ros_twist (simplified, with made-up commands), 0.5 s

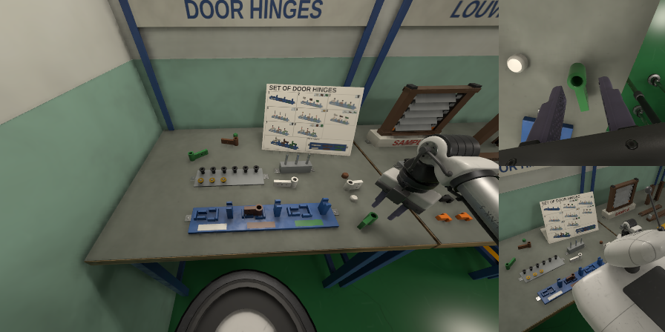R 501 -415 83, 0 -1 -100, -89 -45 0, 37. Base. Camera 252 -4 518, 72 -3 -69, -4 -100 0

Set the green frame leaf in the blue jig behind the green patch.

twist: {linear: {x: 0.010, y: 0.013, z: -0.080}, angular: {x: 0.00, y: -0.02, z: 0.00}}
gripper: {position: 0.037}
cmd_vel: {linear: {x: 0.000, y: 0.000}, angular: {z: 0.000}}
